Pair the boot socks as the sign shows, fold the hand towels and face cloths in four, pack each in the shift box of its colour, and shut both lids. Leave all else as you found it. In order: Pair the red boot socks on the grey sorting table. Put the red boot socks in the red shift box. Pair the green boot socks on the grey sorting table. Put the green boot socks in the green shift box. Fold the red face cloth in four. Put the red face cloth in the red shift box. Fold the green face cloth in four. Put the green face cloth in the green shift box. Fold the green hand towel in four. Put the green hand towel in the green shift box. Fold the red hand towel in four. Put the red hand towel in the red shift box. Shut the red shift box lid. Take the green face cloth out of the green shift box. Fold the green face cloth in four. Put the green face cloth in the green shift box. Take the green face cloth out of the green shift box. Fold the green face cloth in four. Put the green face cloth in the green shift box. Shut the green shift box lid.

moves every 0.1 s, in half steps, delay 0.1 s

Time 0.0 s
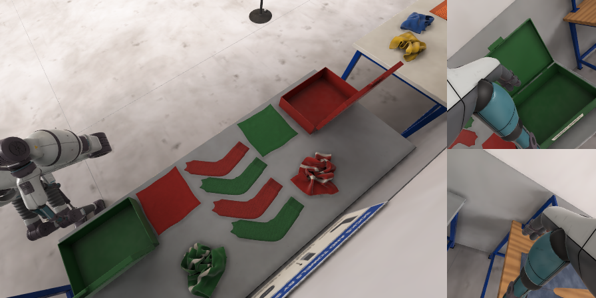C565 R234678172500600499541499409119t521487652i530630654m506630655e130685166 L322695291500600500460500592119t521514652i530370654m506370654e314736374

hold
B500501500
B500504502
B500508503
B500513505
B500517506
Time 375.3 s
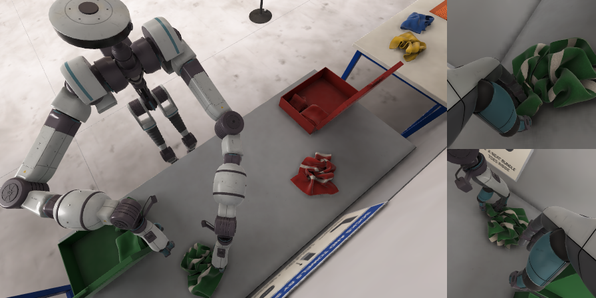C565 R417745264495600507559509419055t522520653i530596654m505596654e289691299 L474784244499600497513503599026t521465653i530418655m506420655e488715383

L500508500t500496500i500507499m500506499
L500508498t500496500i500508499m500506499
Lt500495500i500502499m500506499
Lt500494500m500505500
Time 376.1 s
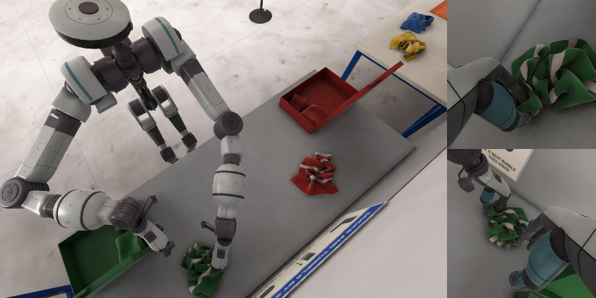C565 R417744264495600507559509419055t522520653i530596654m505596654e289691299 L474784243500600497513503599014t521461654i530423655m506429656e487714382

L502508500t502483496i500507498m500504497
Lt503471491i499514495m501507496
Lt504465486i499519492m501511494
Lm501510495
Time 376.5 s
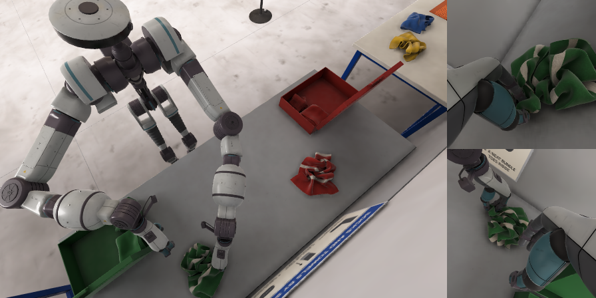C565 R417745264495600507559509419055t522520653i530596654m505596654e289691299 L474784243500600497513503599002t522452652i530427654m506431654e487714382

Li500516494
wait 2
Lm501511495
hold
L502502500
L502494502502500500500m500511495
L503482504504500501500
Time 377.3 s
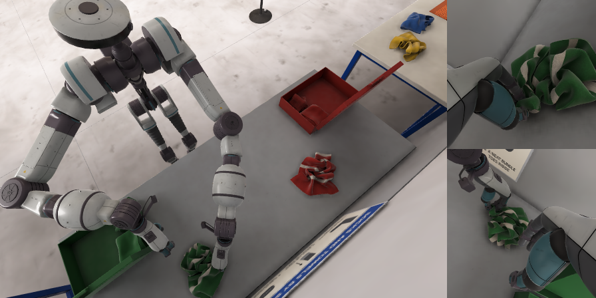C565 R417745264495600507559509419055t522520653i530596654m505596654e289691299 L474784243500600497513503599001t522450652i530427653m506431654e487714382

L507470507
L509462509504500501500
L510464513
L512468518
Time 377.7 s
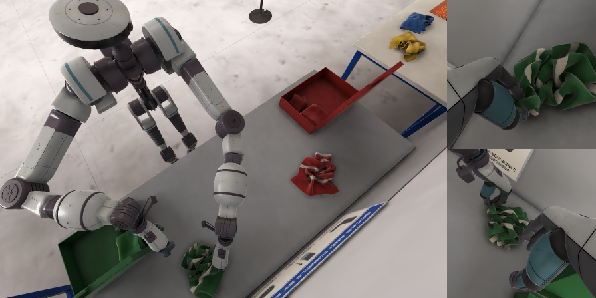C565 R417744264495600507559509419055t522520653i530596654m505596654e289691299 L475777244500600500513500599000t522450652i530427653m506431654e491711383

L519476523
L521478523
L523480525
L521482527502500500500
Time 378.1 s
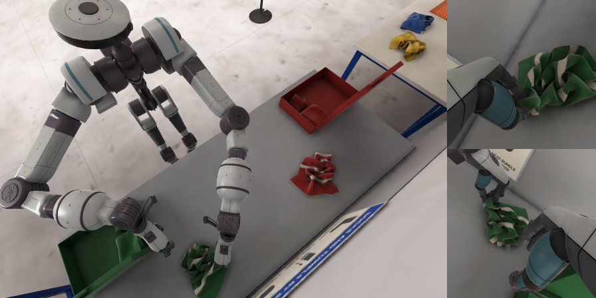C565 R417745264495600507559509419055t522520653i530596654m505596654e289691299 L479772249500600500513500599000t522450652i530427653m506431654e497710388

L522484529e533490527
L522484529e533490527
L524488529e529494528
L524490529
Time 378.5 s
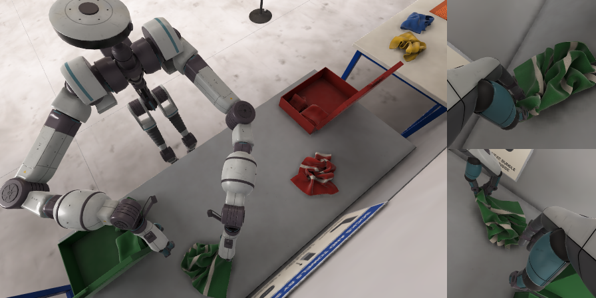C565 R417745264495600507559509419055t522520653i530596654m505596654e289691299 L484768255500600500513500599000t522450652i530427653m506431654e504708394

L524492529
L524494531
L522494531500500500500
L524494531
